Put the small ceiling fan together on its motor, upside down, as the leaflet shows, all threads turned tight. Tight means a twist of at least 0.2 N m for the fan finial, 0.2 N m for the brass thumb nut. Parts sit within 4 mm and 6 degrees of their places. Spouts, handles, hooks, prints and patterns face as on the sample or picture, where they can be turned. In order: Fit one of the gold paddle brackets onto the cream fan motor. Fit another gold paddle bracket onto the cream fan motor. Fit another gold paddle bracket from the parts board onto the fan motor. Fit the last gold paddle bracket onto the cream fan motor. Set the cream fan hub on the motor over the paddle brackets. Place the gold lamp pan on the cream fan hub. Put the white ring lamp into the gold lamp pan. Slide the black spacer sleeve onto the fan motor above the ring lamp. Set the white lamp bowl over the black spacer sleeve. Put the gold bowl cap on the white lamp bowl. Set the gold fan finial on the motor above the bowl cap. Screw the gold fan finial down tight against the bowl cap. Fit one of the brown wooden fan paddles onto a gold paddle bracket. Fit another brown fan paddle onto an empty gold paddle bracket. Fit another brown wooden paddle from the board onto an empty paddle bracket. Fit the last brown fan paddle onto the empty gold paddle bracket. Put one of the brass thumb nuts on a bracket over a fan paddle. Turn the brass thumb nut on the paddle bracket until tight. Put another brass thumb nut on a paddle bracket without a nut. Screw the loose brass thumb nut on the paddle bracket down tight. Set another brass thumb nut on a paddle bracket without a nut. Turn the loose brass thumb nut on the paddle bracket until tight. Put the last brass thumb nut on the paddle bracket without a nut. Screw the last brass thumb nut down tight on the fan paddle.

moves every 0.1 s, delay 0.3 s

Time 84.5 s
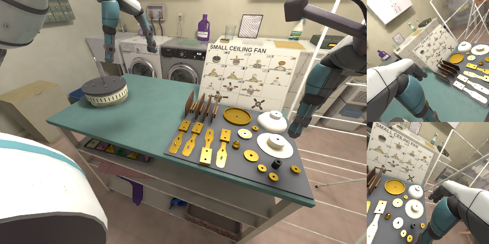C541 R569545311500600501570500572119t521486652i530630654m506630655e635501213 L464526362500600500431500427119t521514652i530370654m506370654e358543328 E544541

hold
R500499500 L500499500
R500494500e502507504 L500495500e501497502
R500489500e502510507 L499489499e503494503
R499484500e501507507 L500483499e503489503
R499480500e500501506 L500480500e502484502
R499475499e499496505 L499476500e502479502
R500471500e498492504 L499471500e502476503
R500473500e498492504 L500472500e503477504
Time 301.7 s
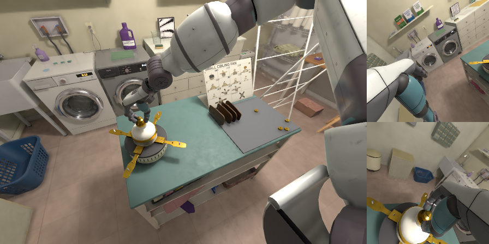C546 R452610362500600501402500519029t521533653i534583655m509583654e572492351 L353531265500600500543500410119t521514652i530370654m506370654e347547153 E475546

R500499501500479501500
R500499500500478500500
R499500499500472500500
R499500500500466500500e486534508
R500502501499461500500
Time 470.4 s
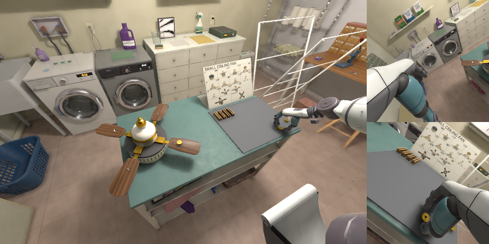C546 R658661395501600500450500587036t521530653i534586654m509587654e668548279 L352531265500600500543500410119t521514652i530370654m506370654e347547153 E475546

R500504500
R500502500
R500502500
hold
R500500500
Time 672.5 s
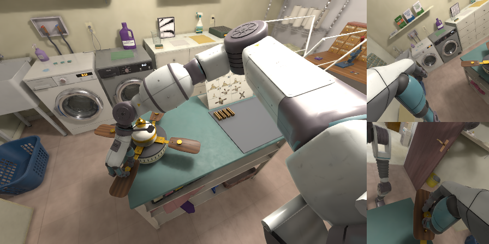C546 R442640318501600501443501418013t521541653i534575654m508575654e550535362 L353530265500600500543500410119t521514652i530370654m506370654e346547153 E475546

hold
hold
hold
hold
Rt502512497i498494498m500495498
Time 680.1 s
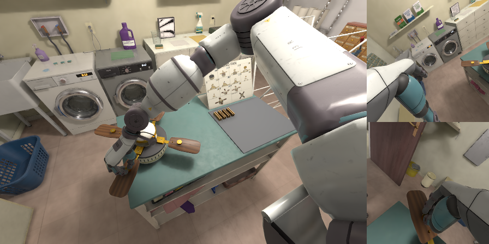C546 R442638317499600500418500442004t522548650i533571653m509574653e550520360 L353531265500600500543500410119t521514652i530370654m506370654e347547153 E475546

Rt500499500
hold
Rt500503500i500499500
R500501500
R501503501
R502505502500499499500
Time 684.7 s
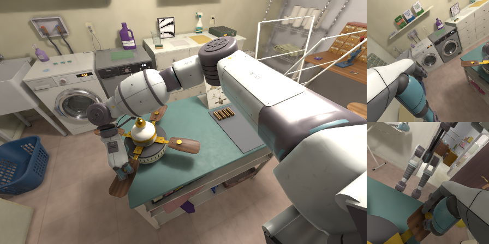C546 R442640318500600499527499404013t518539652i535569653m508575655e530545360 L352531265500600500543500410119t521514652i530370654m506370654e346547153 E475546

hold
R499501500501506500500
R498501500501510500500
R498501500500512500500
R499501500500513500500i496489496m499481491
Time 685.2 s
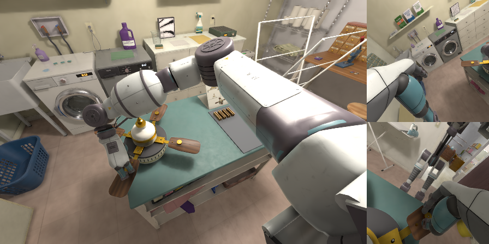C546 R442640317500600499538499408013t522538652i535568653m509574655e527545359 L352530265500600500543500410119t521514652i530370654m506370654e346547153 E475546

R499501500500513500500
R498501500501512500500
R498501501500508500500
Rm497479490
hold
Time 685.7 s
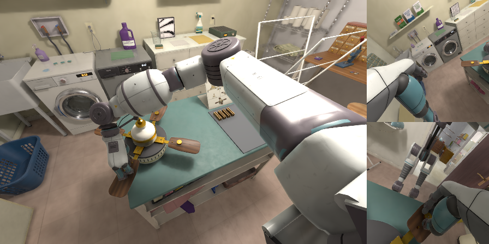C546 R442640317500600499520499402013t520538652i533568654m510575655e532545360 L352531265500600500543500410119t521514652i530370654m506370654e346547153 E475546

hold
R498501500501506500500
R498501500501510500500
R498501500501513500500
R498501500500513500500
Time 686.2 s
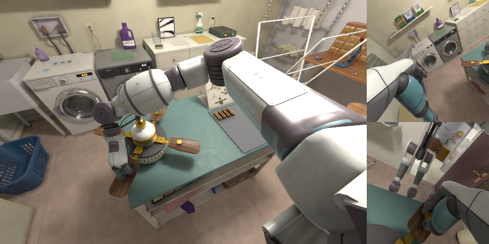C546 R442640317500600498515498401012t519538652i533569654m507573655e534545360 L352531265500600500543500410119t521514652i530370654m506370654e346547153 E475546

R498500500500513501500
R498500500500512501500t510529489
R498500500501508500500
hold
R499500500500502500500
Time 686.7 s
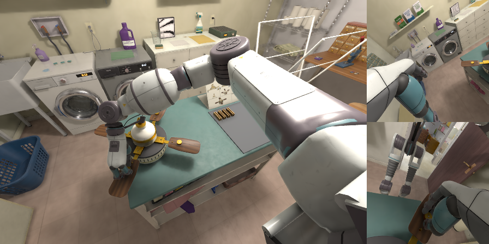C546 R442640317500600499495499400012t517539652i533568654m507573655e539545361 L352531265500600500543500410119t521514652i530370654m506370654e346547153 E475546

hold
L500500500
R500500500501504500500
R500500500501508500500
R499500500500511500500
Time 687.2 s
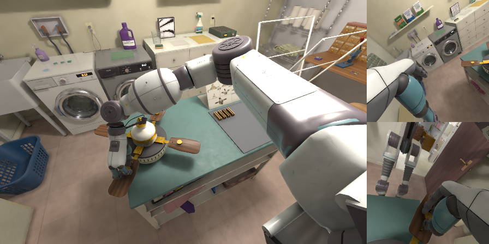C546 R442640317500600499491499400012t517539652i533568654m507573655e541545361 L353531265500600500543500410119t521514652i530370654m506370654e347547153 E475546

R500500500500512501500t512529490
R500500500500500500500
hold
hold
hold
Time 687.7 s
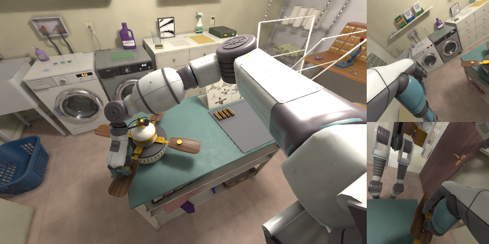C546 R442640317499600499478499402012t516539652i533568654m507574655e544544362 L352531265500600500543500410119t521514652i530370654m506370654e346547153 E475546

hold
R500500500500505500500t513529489m501481490
R500500500500509500500
R500500500500512500500
R501500500500513500500
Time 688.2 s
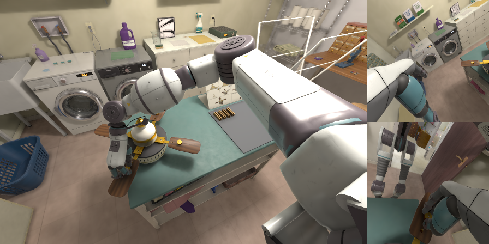C546 R442640317500600499483499401012t517539652i533568654m507573655e543544362 L352531265500600500543500410119t521514652i530370654m506370654e347547153 E475546

R501500501500513500500
R500500500500498500500
Rt516530489m497479489
hold
hold
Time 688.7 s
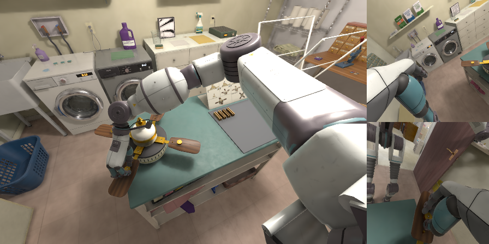C546 R442640317500600499466499406013t516538652i533568654m510575655e547543362 L352531265500600500543500410119t521514652i530370654m506370654e347547153 E475546

hold
hold
R501500500
R502500500
R503500499
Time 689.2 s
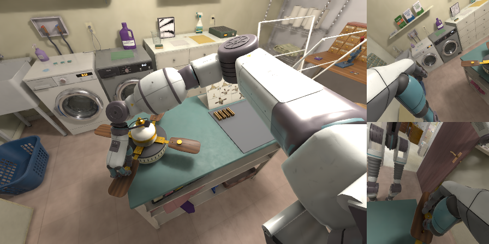C546 R442640317500600499473499404012t518538652i533569654m507573654e545544362 L352531265500600500543500410119t521514652i530370654m506370654e347547153 E475546

R504500499
R504500499t516531489
R504500499
hold
hold
hold
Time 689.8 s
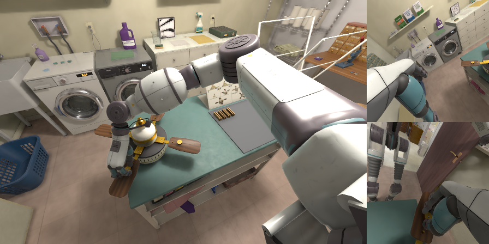C546 R443640317500600499473499404012t518538652i533569654m507573654e546544362 L353531265500600500543500410119t521514652i530370654m506370654e347547153 E475546

R500500500500500500500
hold
hold
hold
R500500500500500500500
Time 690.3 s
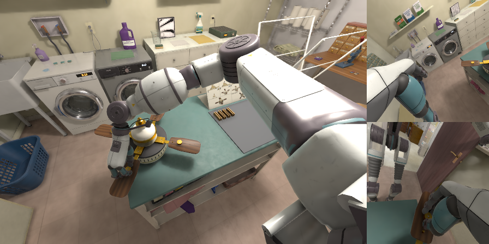C546 R443640317500600499474499404012t519538652i533569654m507573654e546544362 L353531265500600500543500410119t521514652i530370654m506370654e347547153 E475546

hold
hold
hold
Rt513526491m500483491
R501500500500502500500t506513497i499495498m501492496
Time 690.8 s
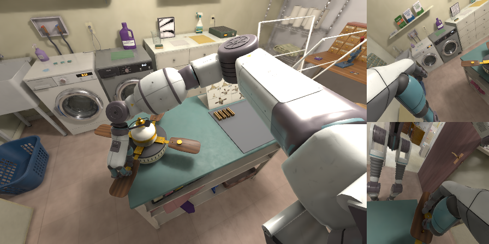C546 R443640317500600499475499403012t519538652i533569654m507572654e545544362 L352531265500600500543500410119t521514652i530370654m506370654e347547153 E475546

R502499500500503500500t500499500i500501500m501500500
Rm500501500
R502499500i500501500
Rt501500500i500501500m499500499
Rt501499500i500502500m500501499
Rt501495500i500507500m500505499
Rt502493500i500512500m501509500
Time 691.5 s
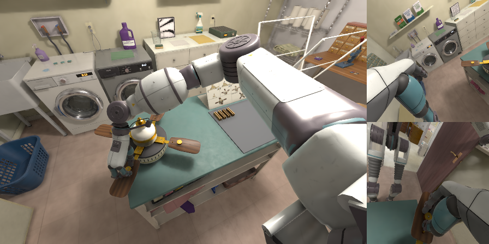C546 R443640317500600499473499404017t518536653i534571654m507575655e546544362 L352531265500600500543500410119t521514652i530370654m506370654e347547153 E475546

Rt502495500i500510500m502509500
Rt502500500m502504500
Rt501503500
hold
hold
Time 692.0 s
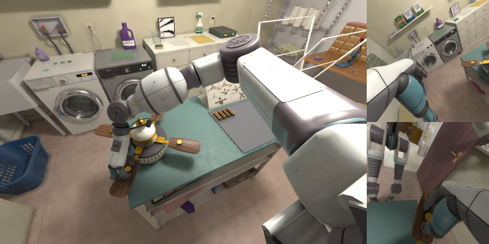C546 R443640317500600499473499404033t520530653i534582654m508585654e547543362 L352531265500600500543500410119t521514652i530370654m506370654e347547153 E475546

Rm500499500
R500497500
R500492500
R500482500
R500473500
R500467500
R499465499
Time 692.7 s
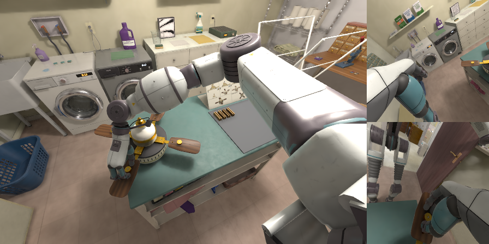C546 R443639317500600499473499404030t521533653i534583654m509583654e547543362 L353531265500600500543500410119t521514652i530370654m506370654e347547153 E475546

R500465499
R500465500
R499466500
R499467500
R500473500
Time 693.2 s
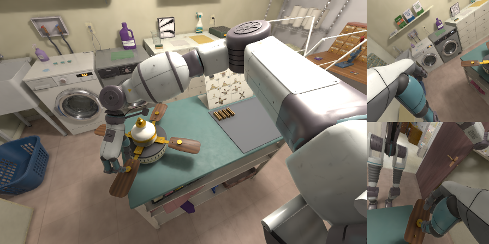C546 R443623317500600499473499404030t521533653i534583654m509583654e550534362 L352531265500600500543500410119t521514652i530370654m506370654e347547153 E475546

R500479500
R500489500
hold
hold
hold
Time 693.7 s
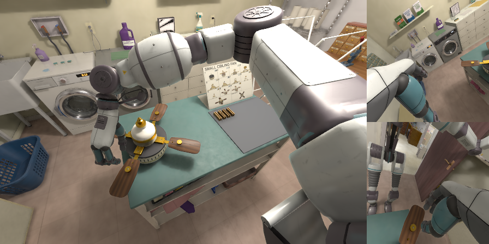C546 R443608317500600499473499404030t521533653i534583654m509583654e552527361 L352531265500600500543500410119t521514652i530370654m506370654e347547153 E475546

hold
hold
hold
hold
hold
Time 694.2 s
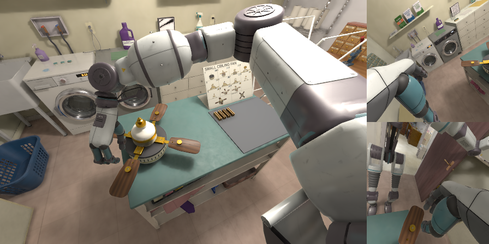C546 R443607317500600499473499404030t521533653i534583654m509583654e552526361 L353531265500600500543500410119t521514652i530370654m506370654e347547153 E475546

hold
hold
hold
hold
hold
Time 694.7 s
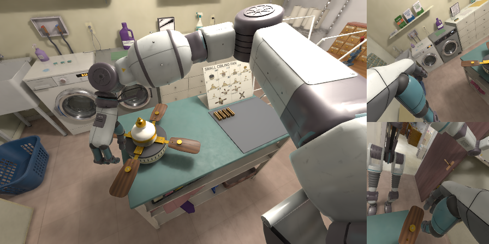C546 R443607317500600499473499404030t521533653i534583654m509583654e552526361 L352531265500600500543500410119t521514652i530370654m506370654e347547153 E475546

done
